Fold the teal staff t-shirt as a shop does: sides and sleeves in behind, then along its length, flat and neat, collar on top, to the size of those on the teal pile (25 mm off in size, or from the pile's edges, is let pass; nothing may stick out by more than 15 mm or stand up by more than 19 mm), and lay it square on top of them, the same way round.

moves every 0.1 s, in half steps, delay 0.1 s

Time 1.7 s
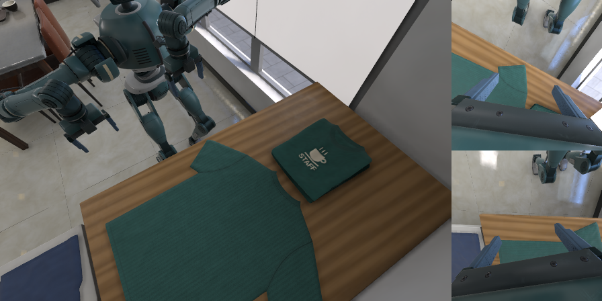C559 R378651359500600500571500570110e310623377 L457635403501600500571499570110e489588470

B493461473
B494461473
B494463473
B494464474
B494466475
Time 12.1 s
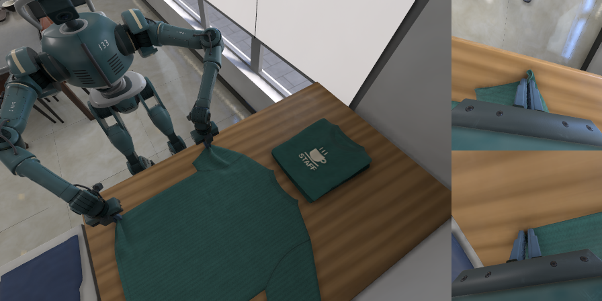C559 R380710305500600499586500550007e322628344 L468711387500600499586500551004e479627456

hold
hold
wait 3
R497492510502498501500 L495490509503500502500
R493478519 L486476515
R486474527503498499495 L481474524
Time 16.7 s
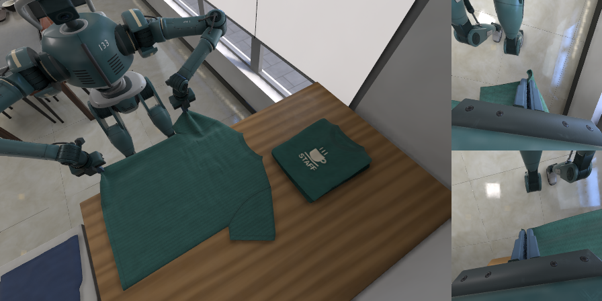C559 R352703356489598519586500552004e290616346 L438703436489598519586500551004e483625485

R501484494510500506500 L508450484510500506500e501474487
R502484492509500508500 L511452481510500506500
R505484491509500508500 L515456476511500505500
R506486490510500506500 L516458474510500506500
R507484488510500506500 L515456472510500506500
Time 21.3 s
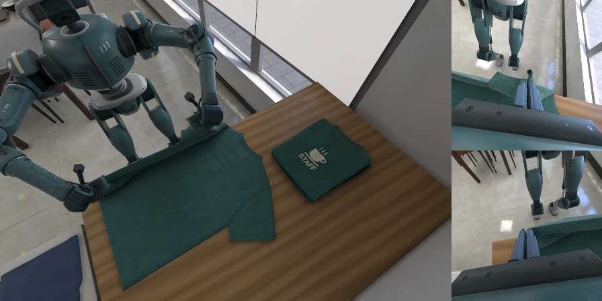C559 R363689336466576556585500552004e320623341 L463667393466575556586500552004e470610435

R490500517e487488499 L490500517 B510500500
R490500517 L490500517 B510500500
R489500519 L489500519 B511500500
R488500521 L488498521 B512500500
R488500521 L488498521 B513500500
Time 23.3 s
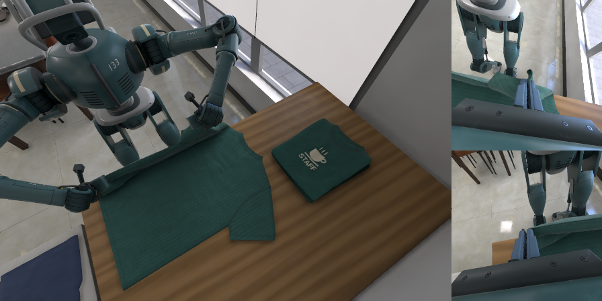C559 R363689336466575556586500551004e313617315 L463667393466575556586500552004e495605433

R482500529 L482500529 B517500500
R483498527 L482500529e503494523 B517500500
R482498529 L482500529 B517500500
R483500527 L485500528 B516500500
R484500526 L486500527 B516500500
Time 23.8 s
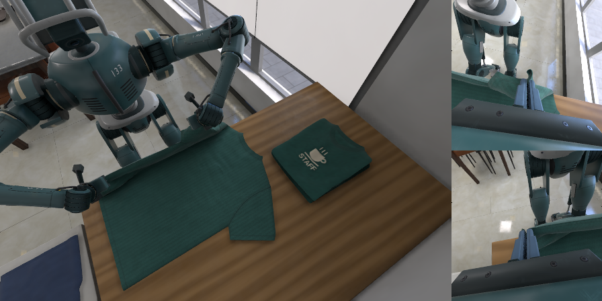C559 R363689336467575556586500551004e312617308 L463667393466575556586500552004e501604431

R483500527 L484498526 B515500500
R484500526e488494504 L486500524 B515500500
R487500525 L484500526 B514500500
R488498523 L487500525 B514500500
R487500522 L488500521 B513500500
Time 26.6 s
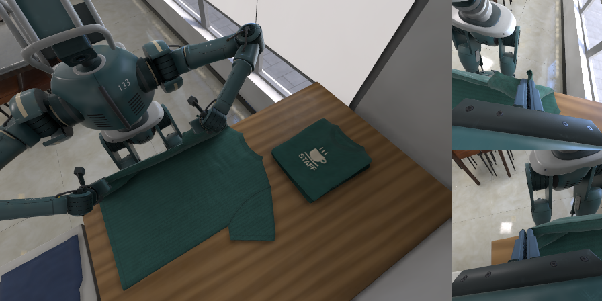C559 R364690334466574558586500551004e315618292 L465669389465573558586500552004e514608423

R508506484507500504500 L520514467505500503500
R509506485505500503500 L518516466505500503500
R508508486505500503500 L518520466505500503500e496504460
R507510485505500503500 L519522469505500503500e495504462
R507512485505498503500 L518524471505500503500e496510465
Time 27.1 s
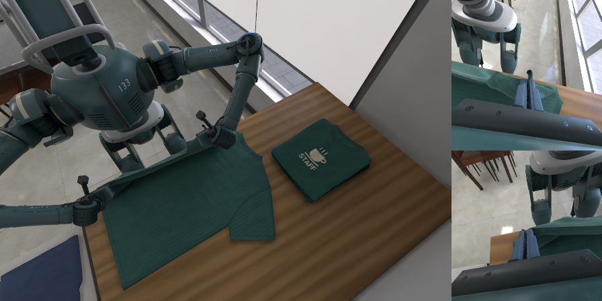C559 R366691330463569562586500551004e319620290 L471673380463569562586500551004e513609412

R507512488505500503500 L518524471505500503500e494510464
R507510488505500503500 L518524471503500502500e494514464
R506510487505500503500 L517526473503500502500e495518466
R506512487 L517528473503500502500e493516465
R507512488503500502500 L515530474503500502500
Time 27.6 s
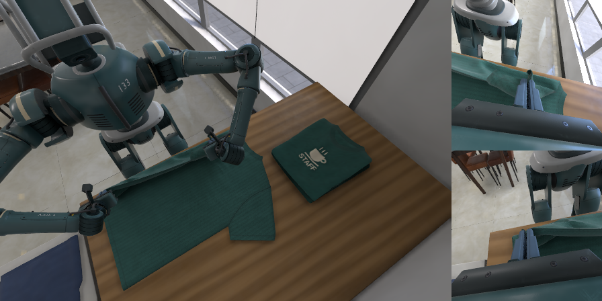C559 R368694326461565566586500551004e324623289 L476680372461565565586500552004e512612402

R507512488503500502500 L513530475503500502500
R504514489503500502500 L512532477503500502500
R504514489 L513534478
R506514490502500501500 L513534478502502501500
R506514490503500502500 L512534479502500501500
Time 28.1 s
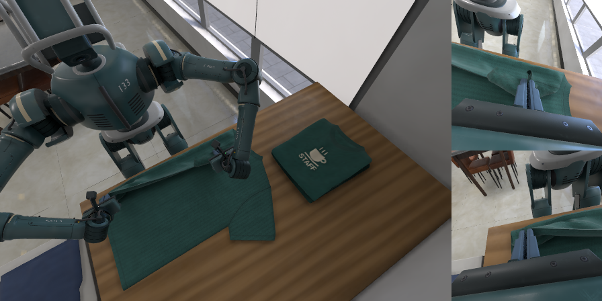C559 R370698323460562568586500551004e327626288 L479688365459562567586500552004e510618394

R503514490 L511536478502500501500
R503514490 L511538481
R502516492 L510538483
R504516493 L509540485
R504514493 L507532488
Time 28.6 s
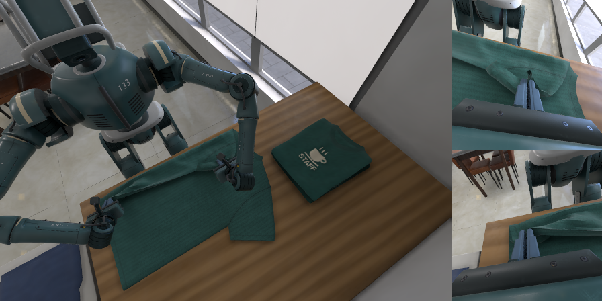C559 R371702321459560569586500551004e330628288 L483698360459560568586500551004e507626386

L504516493
hold
hold
hold
hold
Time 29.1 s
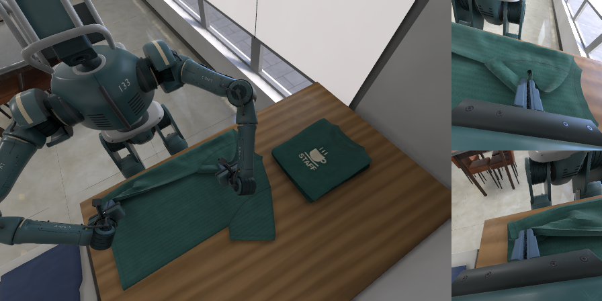C559 R372703320460561569586500551004e331629288 L484702358459561568586500551004e506629384

E500503
E500519
E500543
E500561
E500559
E500540
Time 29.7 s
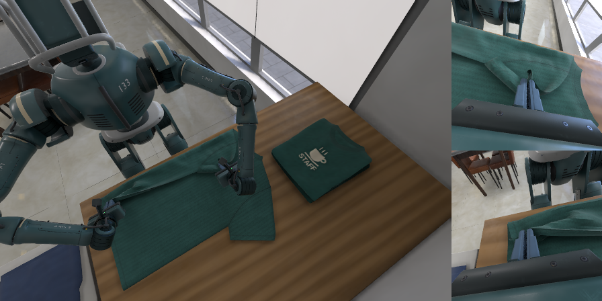C559 R372703320460561569586500551004e331629288 L484702358459561568586500551004e506629384

hold
hold
hold
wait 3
R497498498499500502516 L500500500500500500516
R493496496 L501498498
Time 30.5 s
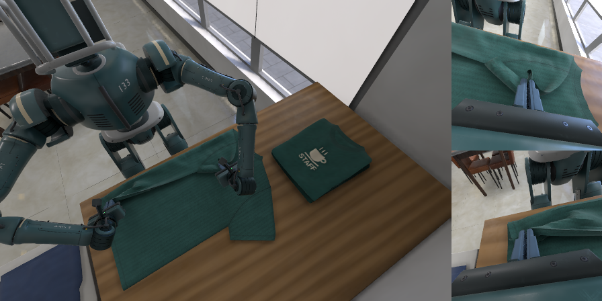C559 R372703320460561569586500551004e331629288 L484702358459561568586500551004e506629384

Re503492499
R497500498500498500526 L501500498500500500523
R497500493 L502500497
R495498490500500500500 L504498493
R496498491 L501498494
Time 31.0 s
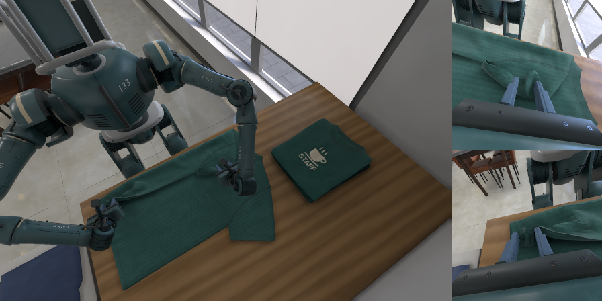C559 R370703319459561568586500552038e331628288 L484702358459561568586500551037e505629384

R499498495500500500510 L500500496500500500510e495494492
R504498486498500499500 L507500488498500499500
R508498475495500497500 L514498476495500497500
R513496466490500494500 L519496469490500494500
R521492461485500491500 L523492462485500491500
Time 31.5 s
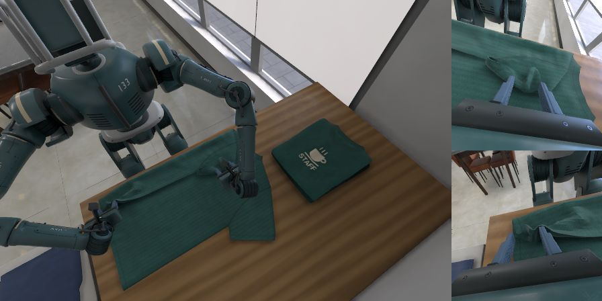C559 R370702316459562568586500551051e331627288 L485701355459562568586500551050e504628382

R527484455478500487500 L529482457479500488500
R530476450474500485500 L532474454474500485500
R530472446473500483500 L535470449471500482500
R534470443471500482500e495462504 L538470446471500482500
R535472442471500482500 L540474442471500482500e497470501
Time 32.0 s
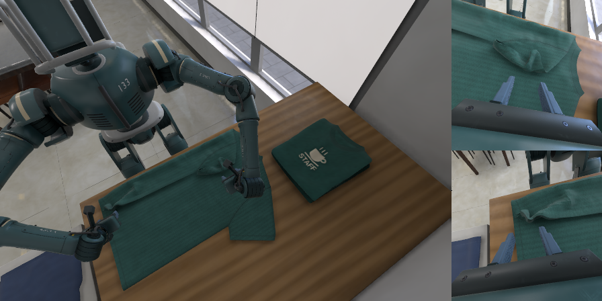C559 R378697302468579553586500551051e329621288 L494696343469579553586500551050e504622382

R533476445473500483500 L538480446471500482500e499474502
R521486466483500490500 L521490468483500490500e501488503
L506498490e501500505
hold
L500500500500500500500
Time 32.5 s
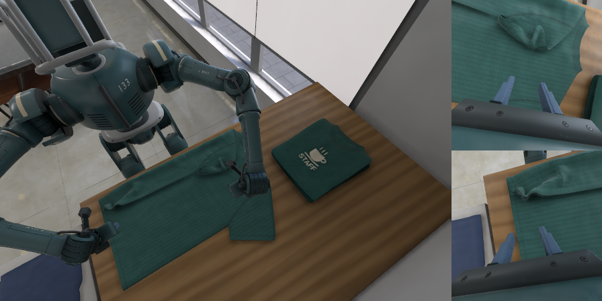C559 R384692292478590537586500551051e328615289 L501692332478590537586500551050e504618382

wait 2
E500492
E500471
E500448
E500436
E500447
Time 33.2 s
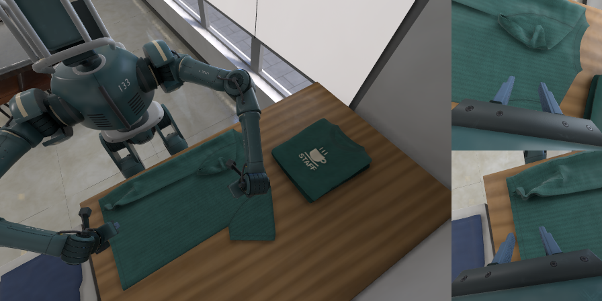C559 R384692292478590537586500551051e328615289 L501692332478590537586500551050e504618382

hold
hold
hold
hold
hold
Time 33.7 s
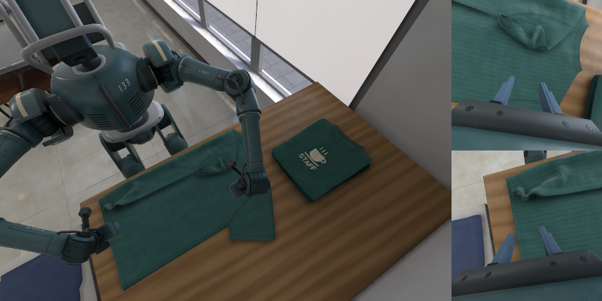C559 R384692292478590537586500551051e328615289 L501692332478590537586500551050e504618382

hold
R498500503498500499495 L497500505498500499500
R488500521497500498500 L483502525495500497500
R476500537497500498491 L467502548490500494503
R470500545495500497500 L459500560486500492500
R471500548495500497495 L457500560486500492504
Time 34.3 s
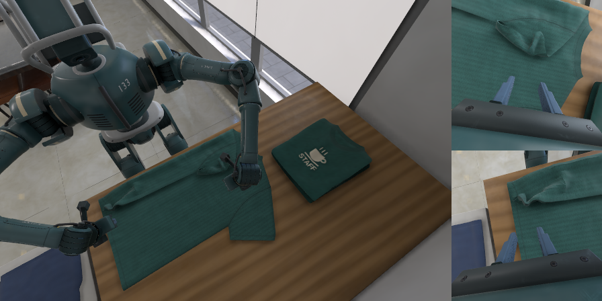C559 R381693297479591535586500551041e324615290 L496692339481593532586500551053e507615389

R468500549495500497500 L458502559488500493500
R469500547495500497495 L457502560488500493500
R469500547497500498500 L457500560488500493500
R471502548497500498497 L458502559488500493503e515506565
R469506547495500497500e466500514 L459508560486500492500e513512564
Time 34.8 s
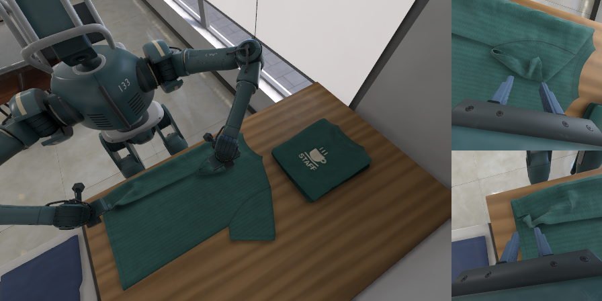C559 R372693310482594530586500551028e313615293 L484693355489597520586499551057e513611408

R470510545495500497497e466508514 L460512558485500491500
R470514545495500497500e466518514 L461516556483500490500e509522562
R470522545495500497500e466526514 L464522555483500490500e507532558
R476532539493500496500 L469536547484500492500e504536544
R482538529493500496500e481528508 L478546533487500494500e502540527
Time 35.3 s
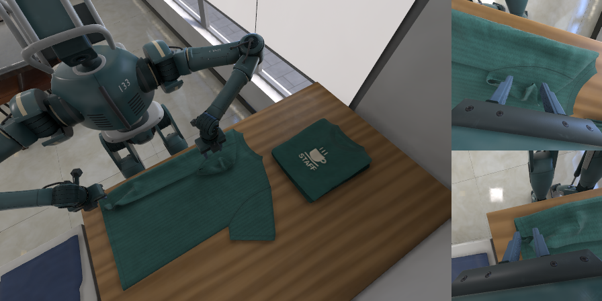C559 R364697322485596525586500551025e303619297 L474697370498600504586500551057e516617425

R491526515 L488532516493500496500e501530510
R497510505 L495512504
hold
hold
R501512498 L500512500
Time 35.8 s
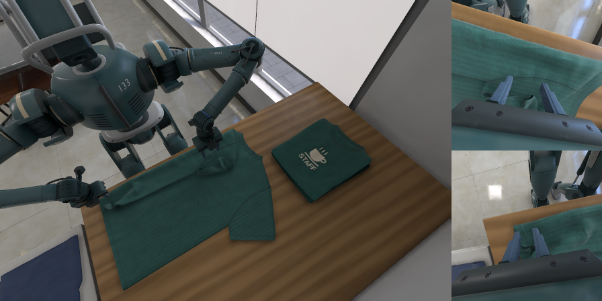C559 R363702325486596522586500551025e301622298 L472703373500600500586500551057e516622428

R499522497499500497500 L500524500
R499528497 L500528500
R499524497498500499500e498518499 L500526500
R501516498498500499500 L500516500
hold
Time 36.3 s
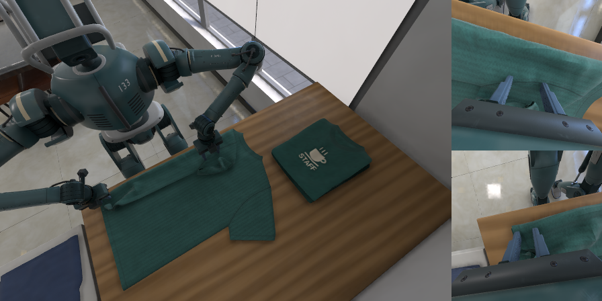C559 R363707325487597522586500551025e302625298 L472709373500600500586500551057e516625426

R500500500500500500497
R499500502500500500509
hold
hold
hold
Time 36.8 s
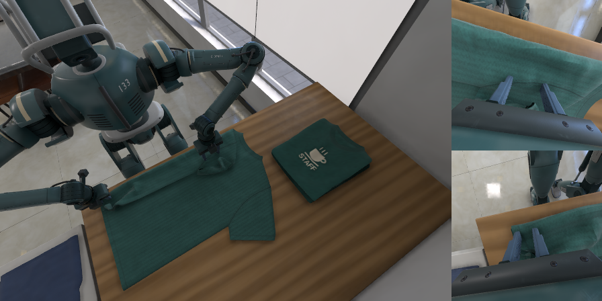C559 R363708325488597521586500551024e301626298 L472709373500600500586500551057e516625426

R505500491497500498500 L508500486
R509500482491500495500 L514500473
R511500478490500494500 L517500468
R510500480491500495500 L516500470
R510500480490500494500 L518500471
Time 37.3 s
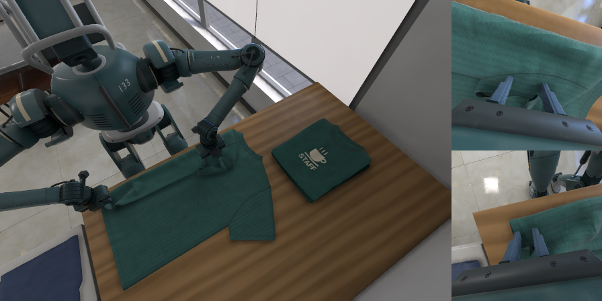C559 R364708321491598516586500551024e301626298 L475709368500600500586500551057e516624423

R509500477490500494500 L518500471501500503500
R508500479492500498500 L516500470
R508500479494500499500 L516500470
R508500479495500497500 L516500470e497492475
R506500478 L517500468
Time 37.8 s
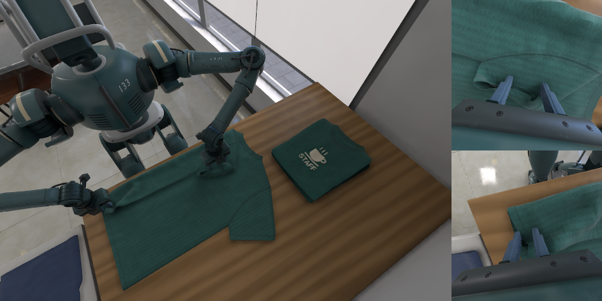C559 R367708316494599509586500551024e301625298 L479709360499600500586501551057e516624419

R505502480497500498500 L516500470
R507502481497500498500 L516500470
R507500481497500498500 L516500470
R505500480497500498500 L516500470
R506500478497500498500 L516500470
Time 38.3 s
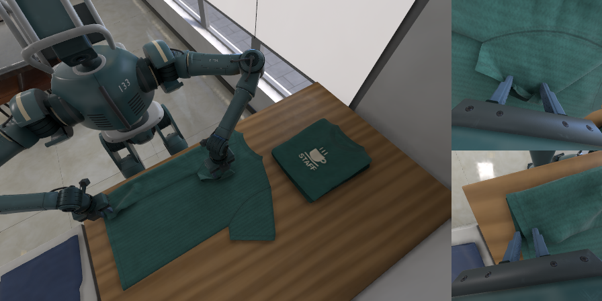C559 R368708310496600506586500551024e301625298 L484709352499600501586500551057e516623413

R506500478 L516500470
R506500478498500499500 L517500468
R507500476 L517498468
R506498475 L516498470
R506498475 L516498470
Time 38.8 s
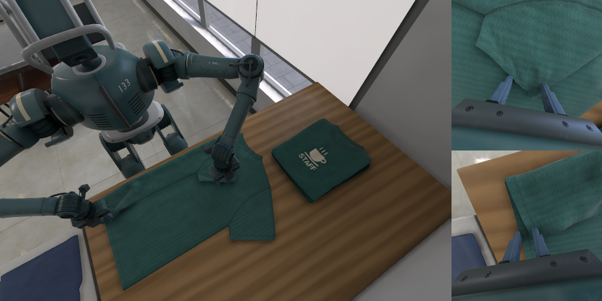C559 R370708304498600504586500551024e301625298 L488709343499600500586500551057e515623407

R506498475 L516500470
R507498476 L515498472
R511492478502500501500e511488493 L517490475
R512482479505500503500 L516482477
R514478480505500503500 L516480482
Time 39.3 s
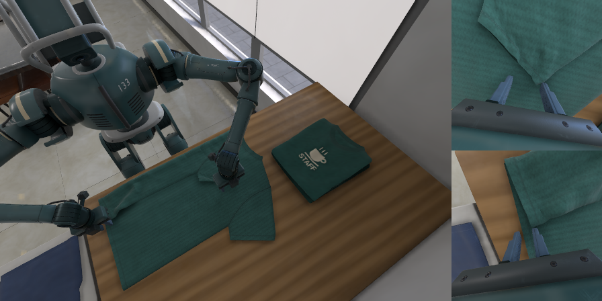C559 R372706298497600505586500551024e303624297 L493707336499600501586500551057e513624402

R514478480505500503500 L516478482
R514478480505500503500 L514476480
R514476480505500503500 L514478480
R516476482507500504500 L516478482
R515478483 L515480483
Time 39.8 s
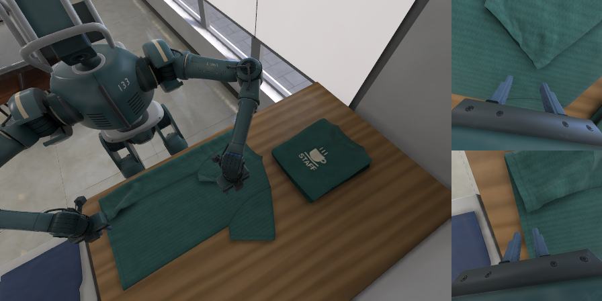C559 R376700292494599511586500551024e308621295 L497701331499600500586500551057e512622400

R509488489503500502500 L509488489
hold
R500500500
hold
R502500497500500500505 L502500497498500499500
R517498475497500501500 L516498477495500497500
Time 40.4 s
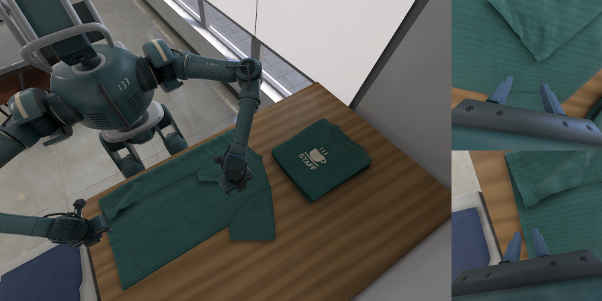C559 R378698291493599513586500551024e311620293 L498699329499600500586500551057e512621399

R535496453496500500507 L532494454491500495497
R544496442495500497500 L540494442490500494500
R545496441495500497506e548492487 L540494442488500493500
R545494441495500497500 L540494442488500493500e486502466
R545492441495500497505 L540494442490500494496
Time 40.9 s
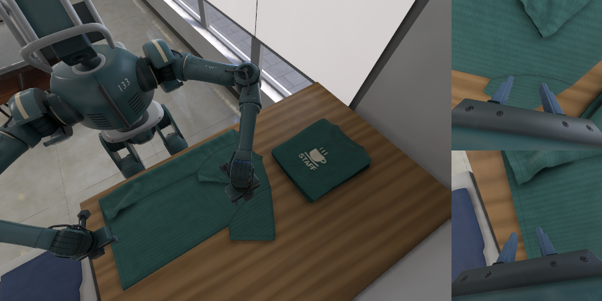C559 R386697279494599510586500551041e320619290 L506698318504600493586500551054e510622393

R542494441495500497500 L538492441491500492500
R542498441495500497500 L537496443488500493500
R543504444493500496500 L538504441486500492500
R543510444491500495505 L542510439486500492500
R543512444490500494500 L540514438486500492500
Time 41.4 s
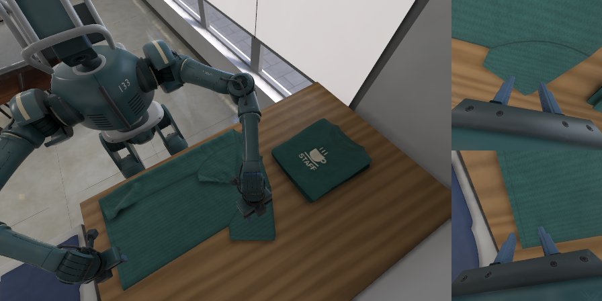C559 R398696264497600506586500551046e333621288 L517697302510598483586500551050e505624384

R539512447490500497500 L537514443486500492500
R525508466494500499500 L522508464
R509502489497500498500 L507502488
L501498498
hold
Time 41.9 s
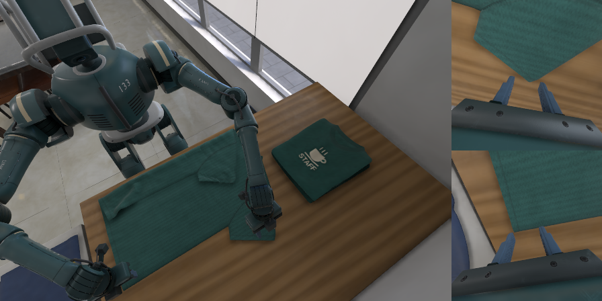C559 R406698253500600500586500551051e342624287 L524699290515596475586500551050e500629376

R500502500 L500504500
R498514499 L500514500
R497526498500500500497 L500524500502500501497
R496532500 L498530499503500502500
R497532501 L498530499503500502500
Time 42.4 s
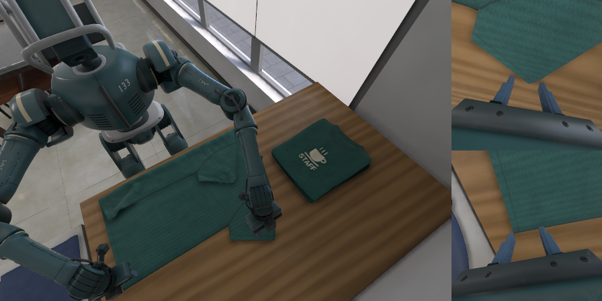C559 R406701253500600499586500551048e342625287 L524702291515596475586500551047e499631375

R497532501 L500530500503500502500
R496530500 L498528499
R497518498 L498518499
hold
hold
